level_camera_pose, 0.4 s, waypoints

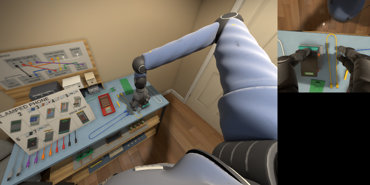R 11 606 451, 1 100 1, -86 1 -50, 86, tips 0 -55 177, 15 53 178, -15 53 178. Base. Head -15 45. Camera 695, 0 71 70, 100 0 0
R503652363501600501414501450086t500500500i500500500m500500500 B500500500 E500500

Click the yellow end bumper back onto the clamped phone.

R488650368500600500440500420086
